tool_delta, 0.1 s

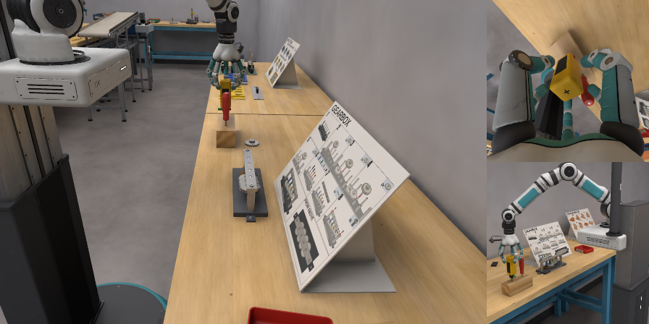R -57 302 1282, 0 100 0, 6 0 -100, 76, tips 0 -46 146, 44 -14 147, 27 37 147, -27 37 147, -44 -14 146. Base. Camera 1372, 2 44 90, 100 -3 0

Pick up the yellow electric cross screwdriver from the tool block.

R500500542500500499501t500500500i500500500m500500500r500500500l500500500
